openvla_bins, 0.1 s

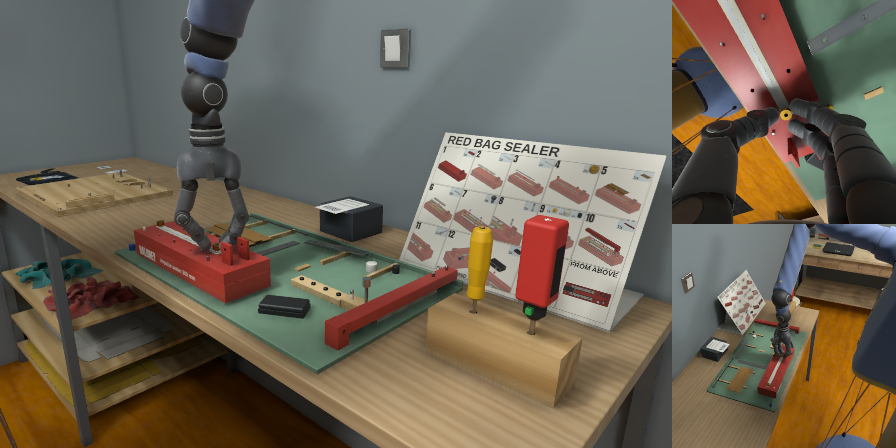R -226 28 935, 0 95 30, 97 -7 25, 13, tips 0 -18 177, 15 17 178, -15 16 178. Camera 406, 0 -95 -30

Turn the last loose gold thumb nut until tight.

128 128 128 128 128 128 4 128 129 128 128 128 128 128 128 128
